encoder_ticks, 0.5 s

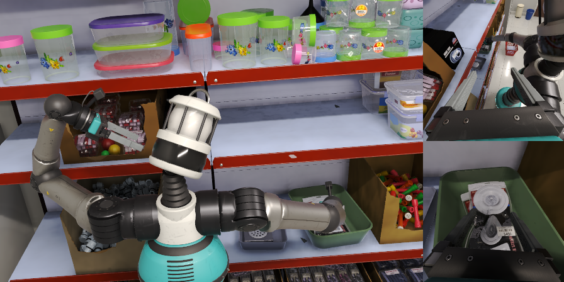R joints 34 59 -50 49 -89 14 -16, 527 -556 745, 77 -18 -62, -22 -98 1, 80. L joints 91 50 -7 121 -46 101 28, 195 114 1270, 18 -78 -59, -96 -28 8, 80. Torso joints 191. Camera -871 -99 1768, 90 0 -43, -3 -100 -7
2439,2720,1475,2603,1034,2205,1864,80,3079,2612,1974,3429,1528,3196,2362,80,191

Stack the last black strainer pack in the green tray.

2367,3018,1436,2992,810,2248,2312,80,3079,2612,1974,3429,1528,3196,2362,80,191
